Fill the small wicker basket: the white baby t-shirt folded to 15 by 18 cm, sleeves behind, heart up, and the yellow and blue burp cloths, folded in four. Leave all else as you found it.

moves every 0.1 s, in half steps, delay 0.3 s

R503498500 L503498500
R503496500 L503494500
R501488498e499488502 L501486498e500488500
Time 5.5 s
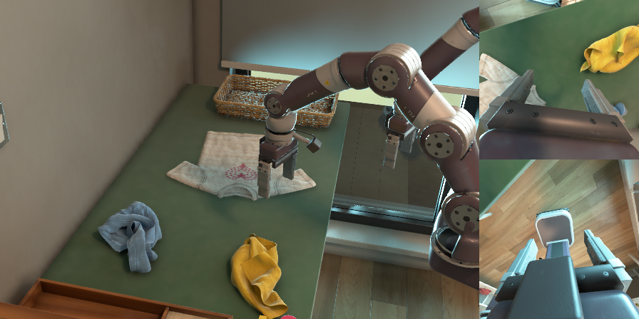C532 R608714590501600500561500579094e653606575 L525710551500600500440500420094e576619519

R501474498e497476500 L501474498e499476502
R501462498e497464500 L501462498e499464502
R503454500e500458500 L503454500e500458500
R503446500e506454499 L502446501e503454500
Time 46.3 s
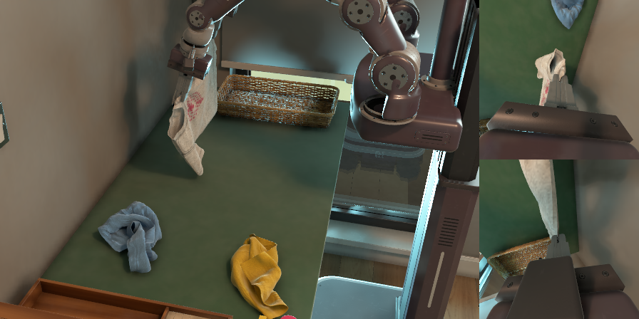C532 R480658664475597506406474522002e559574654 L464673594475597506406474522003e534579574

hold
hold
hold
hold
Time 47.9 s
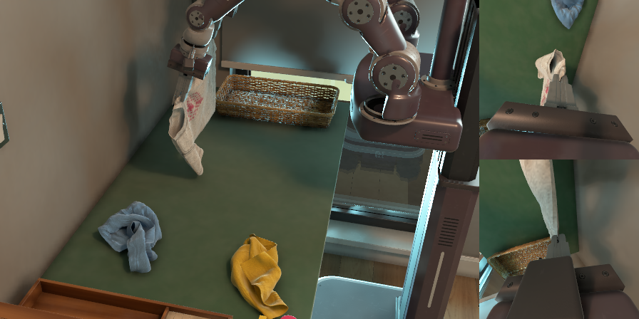C532 R480658664475597506406474522002e559574654 L464673595475597506406474522003e534579574

R438492497504500518500 L438492497504500518500
R444494496505500521500 L444494496505500521500
R469502495504500518500 L469502495503500520500
R497512493504500515500 L499512494504500515500
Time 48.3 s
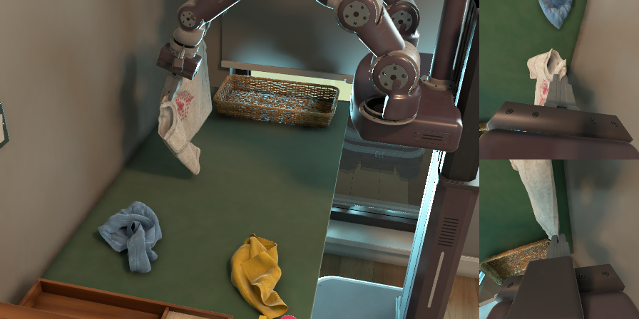C532 R471657664469595507408468522002e554578654 L454672595469595507408469522003e530583574

R526524492 L526522492
R543530489 L543530489
R548534488498500499500 L550534489
R550534489 L551534488500500497500
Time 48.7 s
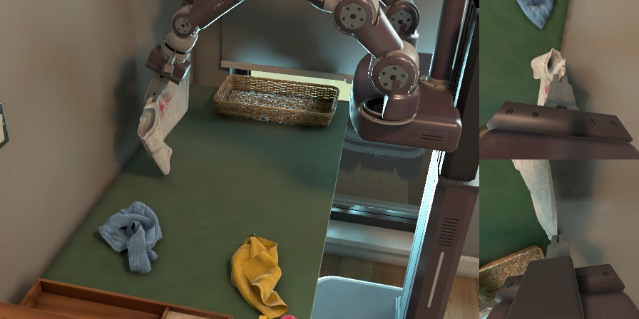C532 R463658663458590510412457521002e552580653 L446673594458590510412457521003e528584573

R553532489499500494500 L553530489497500493500
R555526488497500493500 L555526488497500493500
R557524487497500493500 L558524488497500493500
R557526487499500492500 L557524487499500492500
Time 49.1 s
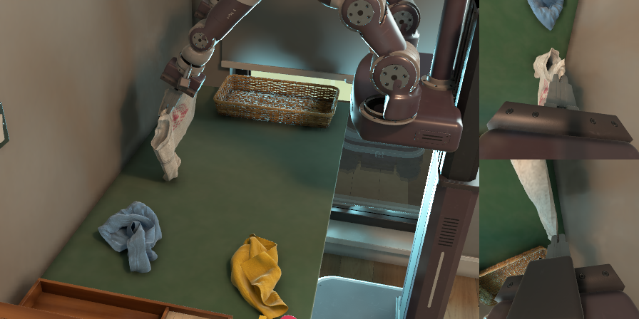C532 R471665661457590510413456521002e557577652 L455680592457590510413456521003e531583572

R557528487499500492500 L555526488499500492500
R554530487499500492500 L554530487497500493500
R551532488497500493500 L553532489497500493500
R551534488497500493500 L551534490500500493500
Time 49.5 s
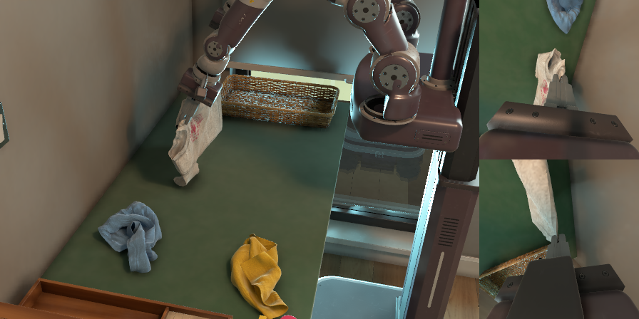C532 R484672658462592509411461521002e561575651 L467687588462592509410461521003e534581572

R550536489499500494500 L550534489500500493500
R548536488499500494500 L551536488497500493500
R548538488499500492500 L548536488497500493500
R547538490499500492500 L546538491497500493500
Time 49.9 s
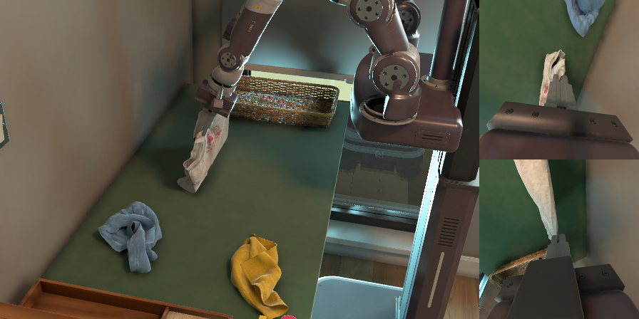C532 R495679655467594508409466522002e563574650 L478694586467594508408466522003e534581571

R537532493499500494500 L537532493
R526522494498500496500 L526522494500500497500
R515512496 L517510497
L507502500498500499500
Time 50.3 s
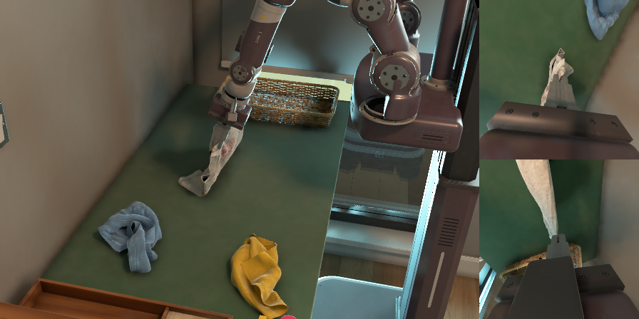C532 R505687653471596507407471522002e563576649 L488702583472596507407471522003e534585572

hold
R503498500
hold
hold
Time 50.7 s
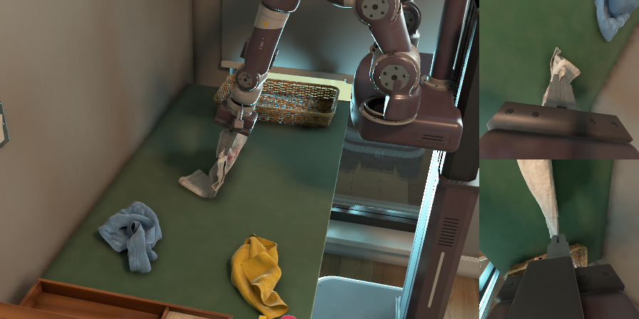C532 R508691652473596506407472522002e562577649 L492705583473596507406472522003e535587571

hold
hold
hold
hold
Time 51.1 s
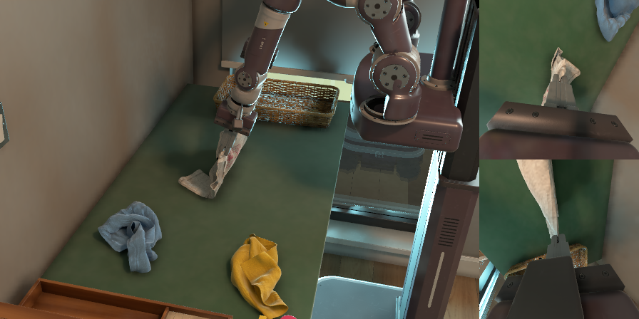C532 R508691652473596506407472522002e562577649 L492705583474596506406473522003e536587571

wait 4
R503500500 L503500500
R512506497 L511506498
R521516495500500497500 L520514497500500497500
R532524494499500494500 L527522493
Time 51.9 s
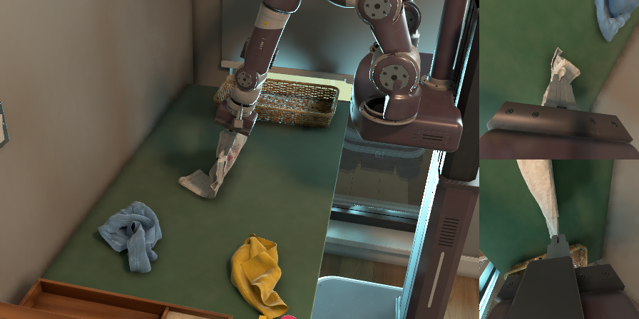C532 R508691652473596506407472522002e562577649 L492705583474596506406473522003e536587571

R536530491499500494500 L533530492499500494500
R539534491499500494500 L535532493
R541534491497500493500 L535532493498500496500
R541532491497500493500 L536530491498500496500
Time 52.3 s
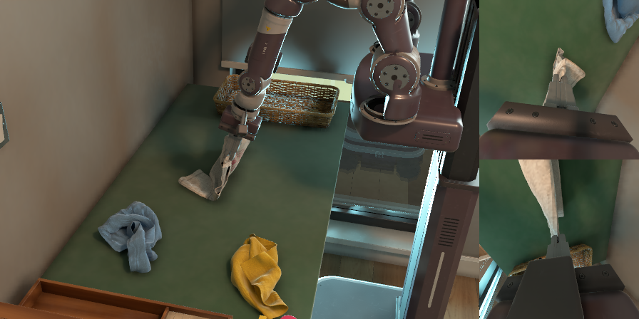C532 R512694651475597506406474523002e562578649 L495709582475597506406474522003e536589571

R539532491499500494500 L537530493499500494500
R539534491499500494500 L537530493499500494500
R539534491499500494500 L535530493499500494500
R539534491498500496500 L535530493
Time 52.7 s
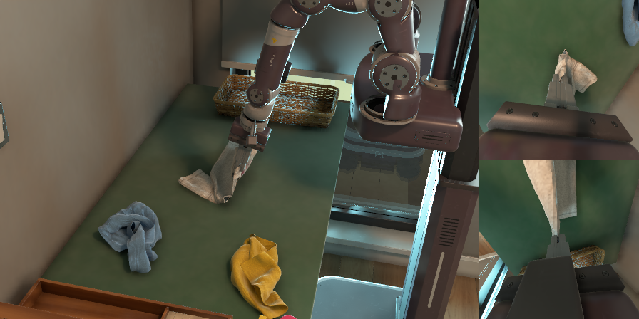C532 R521702649480598505405480523002e562582648 L503717580479598505405478523003e539595570

R539534491 L535530493499500502500
R540534492500500497500 L535530493
R539530491500500497500 L536528494500500503500
R530526492 L531524498503500502500
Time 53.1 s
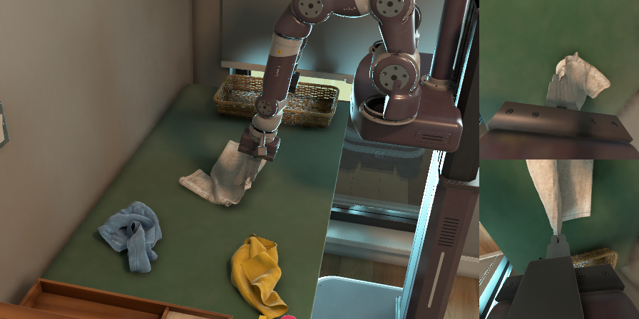C532 R527709648483598504404483523002e563587647 L509723579482598505404481523003e541600570

R522520494498500499500 L519516494502500501500e479504505
R520516497 L516514492497500500500e470500508
R521518495500500497500 L517516493e483508507
R529524494e501510496 L525522493500500503500e490516503
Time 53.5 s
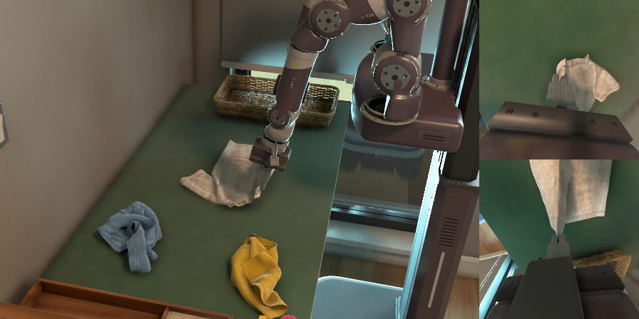C532 R536716646485599504404484523002e567593646 L516729578479598506405479522003e550608568

R536528491498500496500 L533526492502500504500e488520503
R541532488497500490500 L535530493501500508500e485526507
R541532491497500488500 L533530492503500510500e483530507
R532526494497500490500 L526522494501500508500e486526505
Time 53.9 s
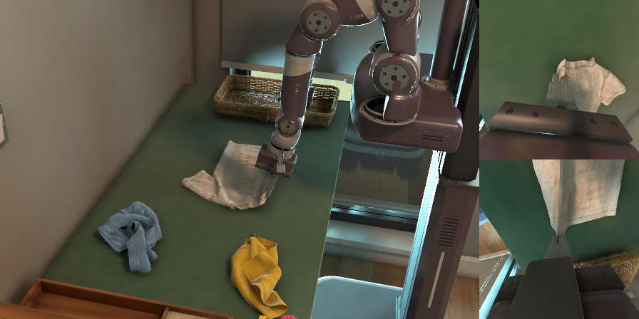C532 R540721645486599503404486523002e569597645 L520734576478597505405478523003e546609569

R522518496497500493500 L518514496501500506500
R514508498 L511506498500500503500
hold
hold
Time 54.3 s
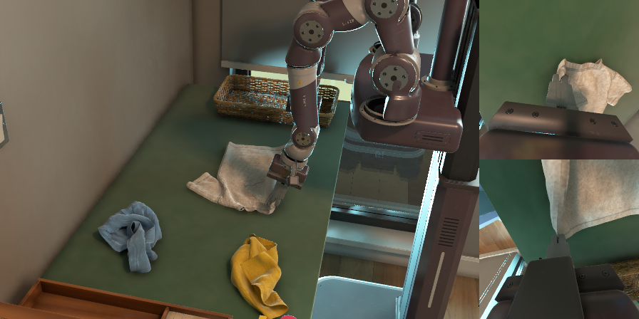C532 R548728643493600501403493523002e566601644 L526740574473596506407472522003e542615570

hold
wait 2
L500500500
hold
hold
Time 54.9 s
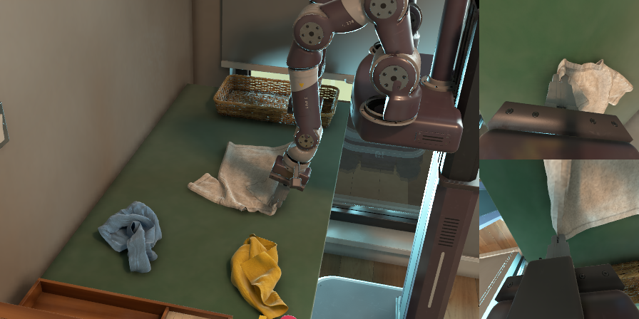C532 R549728643494600501403494523002e565602644 L527740574472596507407471522003e543616571

L503500500
hold
hold
hold
hold
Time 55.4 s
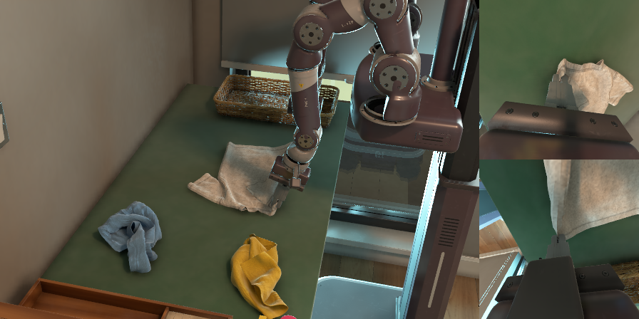C532 R549728643494600501403494523002e565602644 L527741574472596507407471522003e542616571

Re510502500
R500498500e501500498
Re506500499
R502500501e506502499
R502502501501498496500e490504500 L503498500502500501500
R500506500499498492500e479506502 L504500501500500503500
R499512502498498486500 L504500501500500503500e491506506
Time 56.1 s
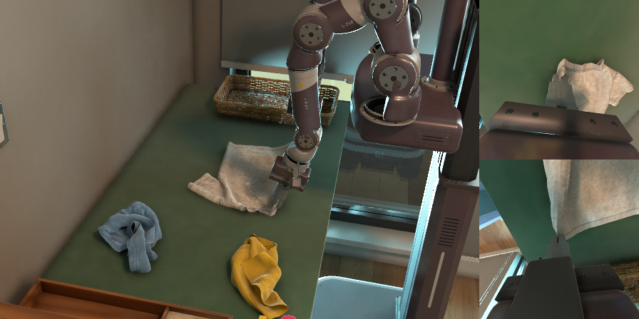C532 R548728643494600501403494523002e566602644 L527741574472596507407471522003e542616571

R496514502496496482500 L506502499500500503500e486506505
R493514503494496481500 L506502499502500504500e489506502
R493514503494496481500 L508502499
R490510503494496481500 L507498497500500503500
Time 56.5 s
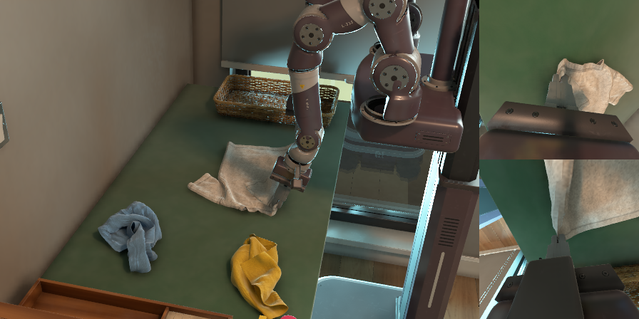C532 R548730643501600500403500522002e562604644 L527741574471595507407470522003e542617571

R483510503494496481500 L507500497500500503500
R480512503496498482500 L506500499500500503500e485508507
R478510504496498482500 L506500499
R476508505496496482500
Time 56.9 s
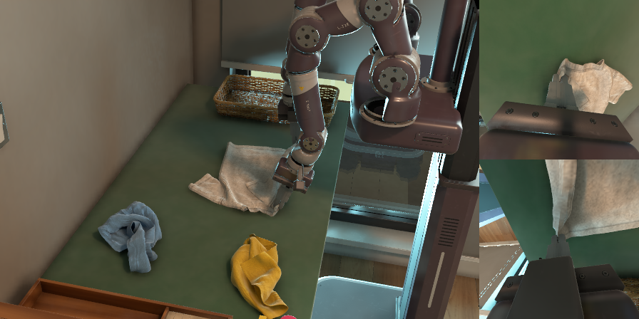C532 R546733643515599496403516519002e557609647 L528741574469595508408468522003e541618571

R479510505496496482500 L504500501500500503500e490506503
R480510503494498481500
R480510503494498481500
R482510504494498481500
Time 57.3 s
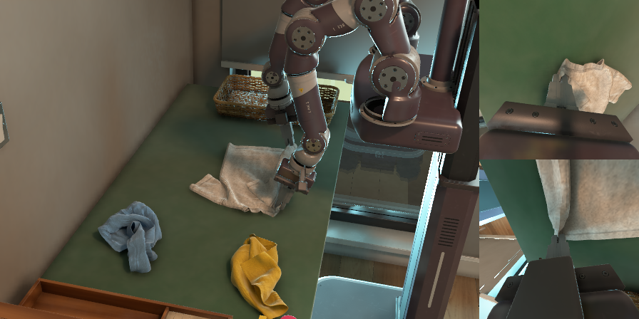C532 R541735644529595493406530516002e550615649 L529742574468594508408467522003e539619572

R485510504496498482500
R487508501496500485500
R490508500497500488500e472524502
Re477512501
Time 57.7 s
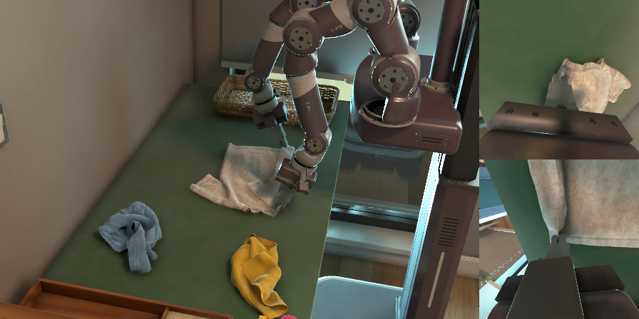C532 R537738645543590489411544513002e544624650 L529742574466594508409466522003e538620572

hold
hold
hold
hold
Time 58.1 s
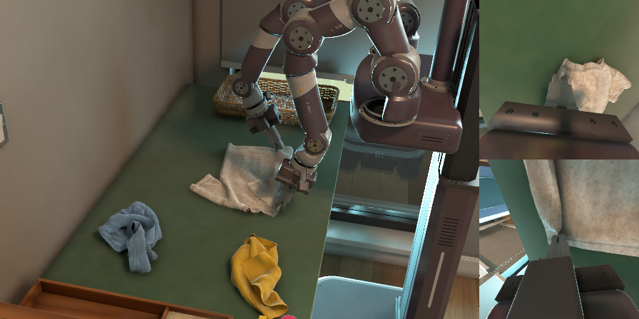C532 R534739645551585488416552511002e539630651 L529742574467594508409466522003e538620573

hold
R500498500500500500516 L501498498500500500515
hold
hold
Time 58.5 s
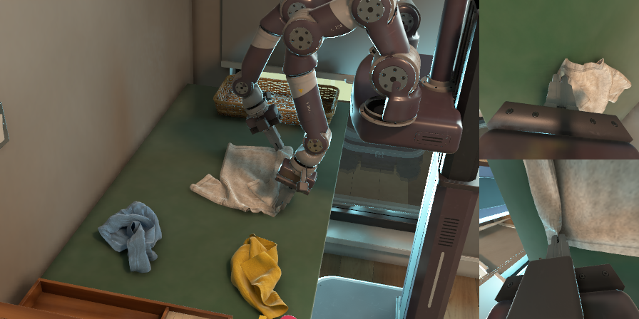C532 R534739645551585488415552511002e539630651 L529742574466594508409466522003e538620573

hold
hold
hold
hold
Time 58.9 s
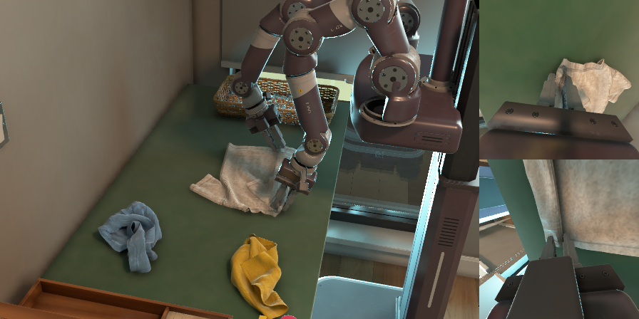C532 R534739645551585488415552511018e539630651 L529742574467594508409466522018e537620572

R497490500 L504488501
R492478504 L508478499
R486468505 L512468497
R484462505500500500508 L514460498500500500508
R482460504 L514456498
R483462503500500500504 L512458497500500500505
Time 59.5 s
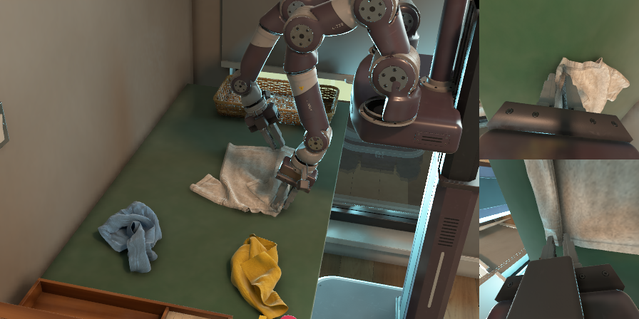C532 R533738645551585488415552511018e539628651 L530740574467594508409466522018e538617572

R488468503 L511466498
R493476503 L508476499
R497486500 L506486499
Re480492500
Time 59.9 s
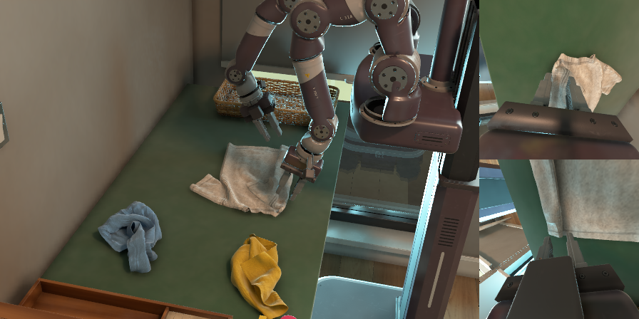C532 R529729646551585488415552511030e536621652 L533731573467594508409466522030e541609571

Re483496503
Re483496503
hold
hold
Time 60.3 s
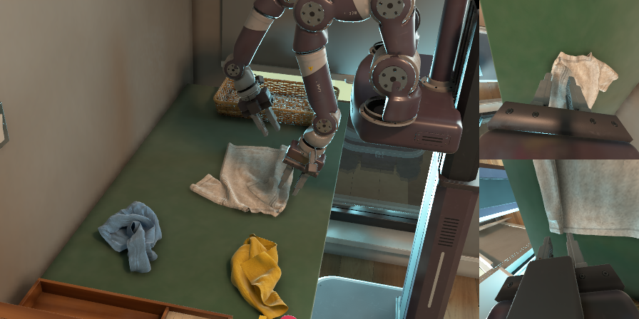C532 R528726646551585488415552511030e535618652 L533728573467594508409466522030e542605571

R492496501501500506500 L484492505499498494500
R479494505502500514503 L465484511499496492504
R468492506504498518500 L448480517499492487500
R463492507505498521500 L439478520497492483505
R458492507505498524500 L432478522497492483500
R460492508505498524500 L432482522497490483503
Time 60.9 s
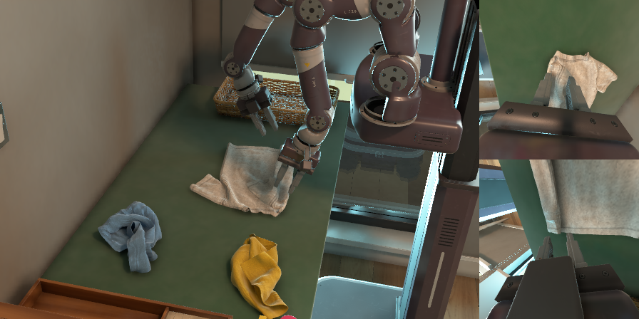C532 R526726647547588488413548512033e535616652 L530726574470595507407469520031e542602571

R465494507505500521500 L441488519496492485500
R471496506504500518503 L451490519498494486500
R475496504503498517500 L458494517500494490500
R484496501 L473496510499496494500
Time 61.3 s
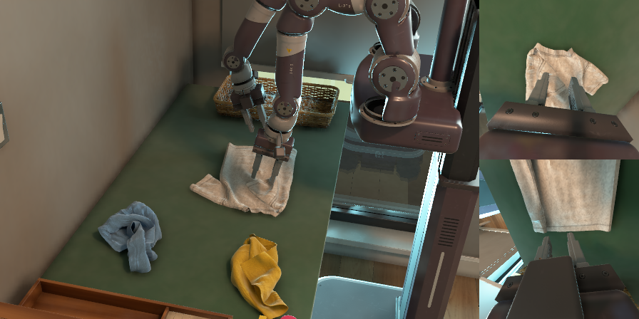C532 R517725648532594492406533512033e537612652 L516722578481598504403481514039e538597573

hold
Re502502501 Le488498503
R504498501 L502496501502500501500
Le483498503
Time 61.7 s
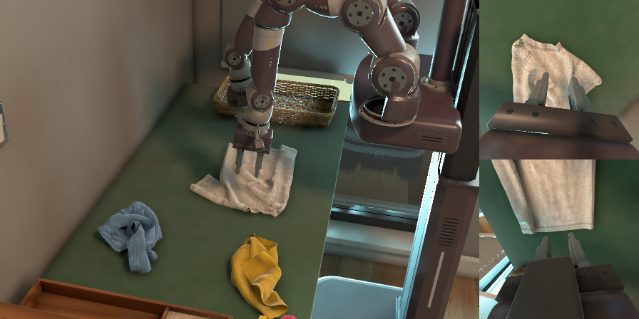C532 R511724649522597494403523512036e538610651 L507721582489599502401489511039e527596576

hold
hold
R500498500500500503500 L497500500
R494498501502500504500 L488500503500498500500
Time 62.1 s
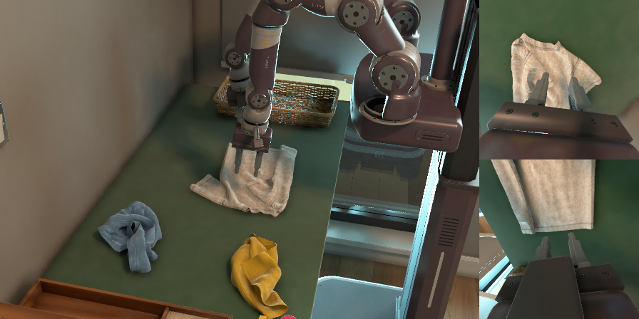C532 R511724649522597494403523512036e538610651 L507721582490599502401490510039e526595576

R489498502501500506500 L479498512502498497500
R486500502501500506500 L474498516501500496500
R486500502503500507500 L471498509498500496500
R485500504501500508500 L469500509497498498500
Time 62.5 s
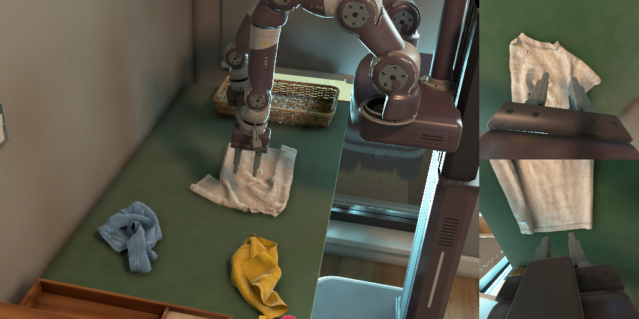C532 R511724649521598495403521512036e538610651 L505721582490599502401490510039e525596576

R476498505502500511500 L453504518497498498500
R471500506503500512500 L438506527498500496500
R466502505503500512500 L430508531499500494500
R466504505503500512500 L430512531499500494500
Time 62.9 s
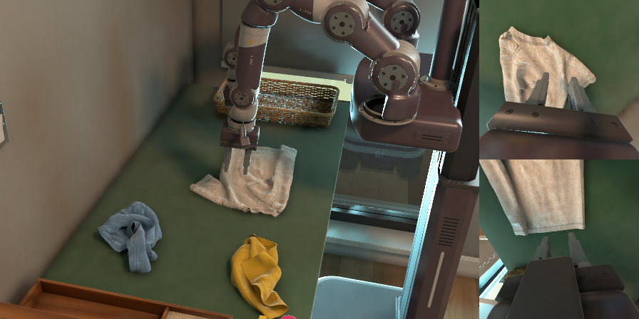C532 R507724650516599496402516512036e538610651 L499721585493600502401493509039e521597578

R466504505502500514500 L432516532498500496500
R471506506502500514500 L437518529500500497500
R479504505503500510500 L451516524500500497500
R486502502503500507500 L465510517
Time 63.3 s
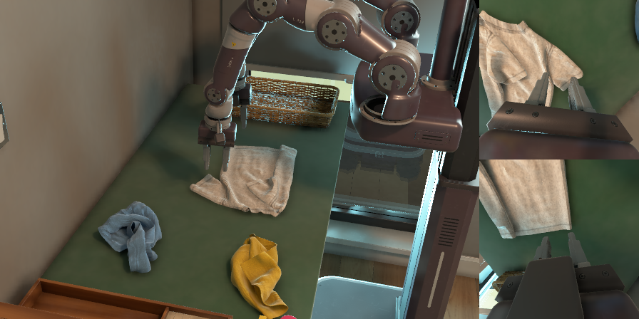C532 R500725651507600498401507512036e537611651 L484723591498600501400498509039e517604580

R494500501 L483504510
hold
hold
hold
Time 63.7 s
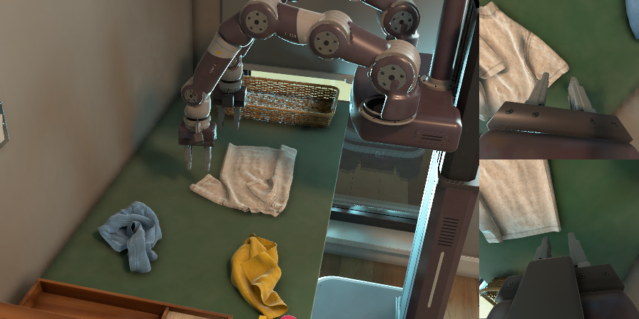C532 R494727652500600500401500512036e537613651 L473727596501600500400501509039e514615582

hold
R501506498 L501508498
R502516497 L501516498
R505522496 L501524498
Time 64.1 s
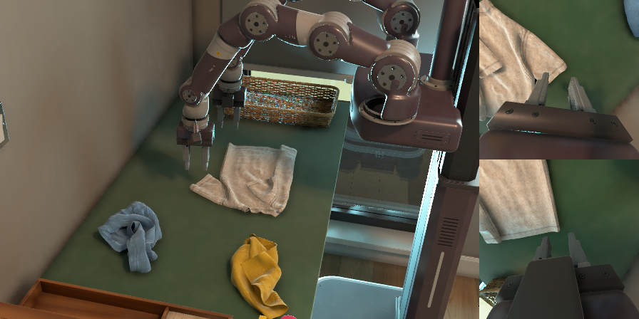C532 R494727652499600500401499512036e537613651 L473727597500600500400500509039e514615582

R505528496 L500528497
R505530496 L500530497
R505530496 L501530498
R502530497 L501530498
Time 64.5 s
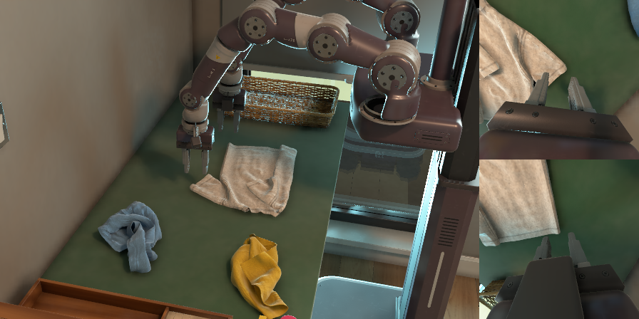C532 R494730652499600500401499512036e536616651 L472730597500600500400500509039e513618582

R503530500 L501528498
R502530501 L503528500
R502530501 L502526501
R501524498 L502520501
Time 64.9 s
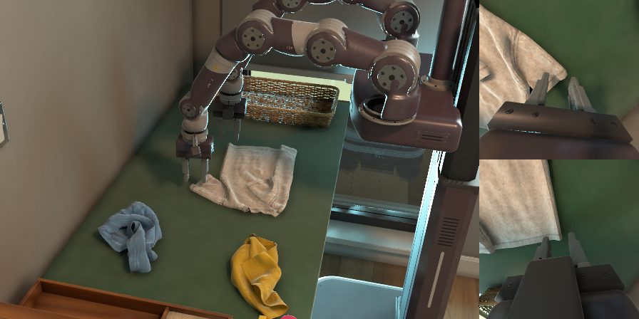C532 R495737651499600500401499512036e535621650 L472737596500600500400500509039e512625582

R501516498 L503514500
hold
R502502501
hold
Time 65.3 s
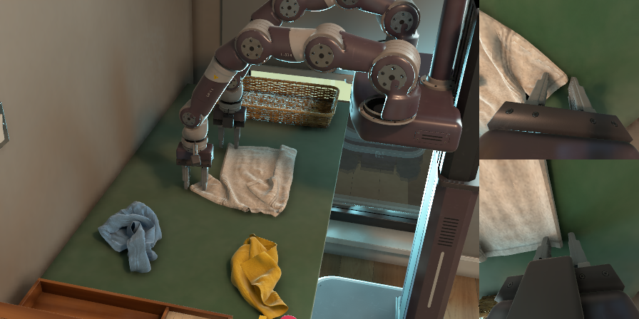C532 R495743651500600500401500512036e534627650 L472743596500600500400500509039e512630583

hold
R503498500500500500491 L501502498500500500490
hold
hold
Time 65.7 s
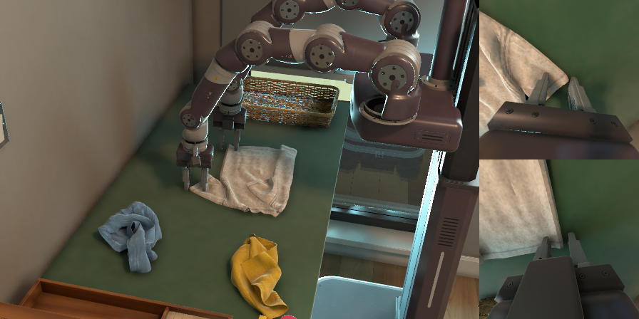C532 R495745651499600500401499512036e534629650 L472744596500600500400500509039e512631583

hold
hold
hold
R500500500499500502491 L500502500499500502490
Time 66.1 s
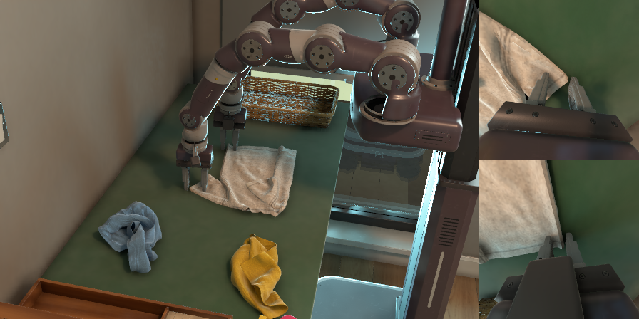C532 R495744651499600500401499512027e534628650 L472744596500600500400500509039e512631582

hold
hold
L503502500502500501500
hold
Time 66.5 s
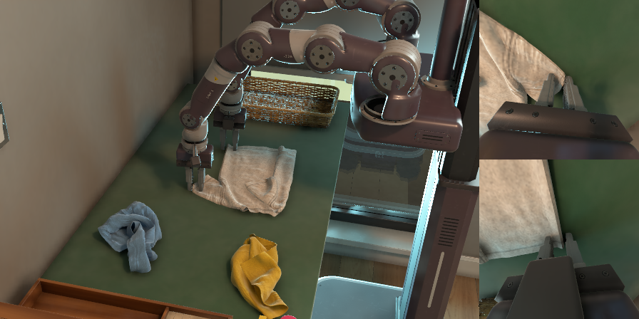C532 R495745651499600500401499512019e534628651 L472744596501600500400501509020e512631583

hold
L500502500
hold
hold
